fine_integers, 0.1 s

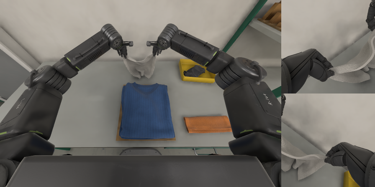R 675 -90 332, 10 10 -99, 100 -1 10, 2, tips 14 45 103, 17 59 105, 4 61 105, -11 55 102, -23 57 91. L 674 95 332, 10 -10 -99, -100 -1 -10, 0, tips 13 -26 104, 18 -39 104, 4 -39 106, -11 -38 102, -23 -40 91. Base. Head 0 54. Camera 128 0 682, 58 0 -82, 0 -100 0
67533,-8992,33165,-22176,-22141,-2186,195,1417,4523,10268,1749,5871,10513,357,6084,10490,-1085,5504,10225,-2337,5713,9130,67443,9550,33199,-22171,22121,-2184,29,1313,-2610,10380,1792,-3884,10438,375,-3913,10565,-1079,-3792,10203,-2307,-3986,9144,0,0,0,-15,9510

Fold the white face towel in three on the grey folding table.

67230,-9560,34603,-22363,-22380,-2290,0,1726,7130,8611,1695,4041,9957,382,5250,10260,-1084,5568,10224,-2318,5737,9164,67201,10143,34630,-22025,21812,-2242,0,1700,-5795,8852,1483,-2130,9488,447,-2942,10025,-1078,-3855,10200,-2361,-4005,9221,-8,-9,0,-8,9507
